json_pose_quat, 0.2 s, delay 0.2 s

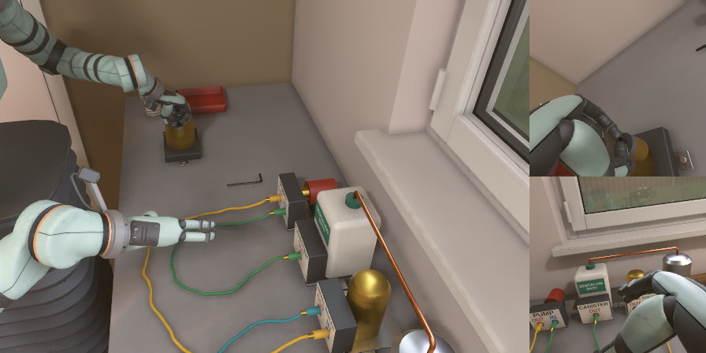R 382 -240 245, 36 70 -61, 89 -45 2, 81, tips 13 -10 103, 18 89 104, 3 90 105. L 389 268 111, 0 1 -100, -87 -49 0, 0, tips 14 -31 89, 15 -48 92, 6 -37 54. Base. Camera 404 -759 751, 16 76 -63, 98 -20 1
{"right": {"position": [0.382, -0.240, 0.245], "rotation": [0.223, -0.762, -0.476, -0.378], "gripper": 0.081, "thumb": [0.013, -0.010, 0.103], "index": [0.018, 0.089, 0.104], "middle": [0.003, 0.090, 0.105]}, "left": {"position": [0.389, 0.268, 0.111], "rotation": [0.004, -0.862, 0.507, 0.002], "gripper": 0.000, "thumb": [0.014, -0.031, 0.089], "index": [0.015, -0.048, 0.092], "middle": [0.006, -0.037, 0.054]}, "base": [0.000, 0.000, 0.000]}

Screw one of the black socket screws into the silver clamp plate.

{"left": {"position": [0.389, 0.268, 0.110], "rotation": [-0.002, -0.530, 0.848, 0.006], "thumb": [0.017, -0.043, 0.082], "index": [0.019, -0.034, 0.083], "middle": [0.006, -0.038, 0.053]}}
